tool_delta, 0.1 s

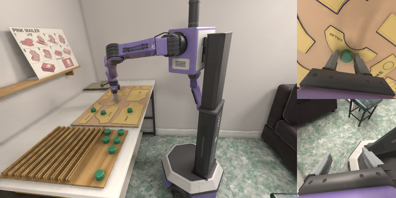R 555 820 1115, 42 75 -51, -59 -19 -78, 94. L -296 455 1057, -1 100 0, -21 0 98, 48. Base. Camera 1286, -3 41 91, 100 7 0

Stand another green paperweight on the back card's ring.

L501499484 B500500500
